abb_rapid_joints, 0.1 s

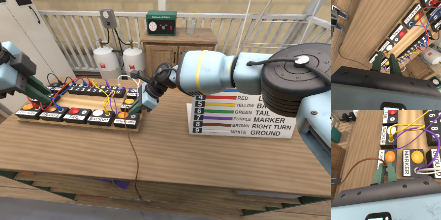R joints 124 -4 -123 62 -15 42 106, 526 171 955, -15 69 -71, 98 21 0, 11. L joints 151 75 -105 122 -82 92 -17, 425 363 1109, 27 1 -96, 87 43 24, 21. Torso joints 435. Base. Head 5 47. Camera 177 7 1346, 68 6 -73, 8 -100 0
T_ROB_R: MoveAbsJ [123.6,-4.3,-122.7,62.2,-15.5,41.9,105.8], vmax, fine, tool0;
T_ROB_R: g_MoveTo 10.9;
T_ROB_L: MoveAbsJ [150.6,75.0,-104.9,122.5,-82.2,92.5,-17.5], vmax, fine, tool0;
T_ROB_L: g_MoveTo 20.8;
Set_torso [435.3];
Set_base [0.0,0.0,0.0];
Set_head [4.8,47.1];

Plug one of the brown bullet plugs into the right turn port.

T_ROB_R: g_MoveTo 0.0;
Set_base [0.2,0.0,0.0];
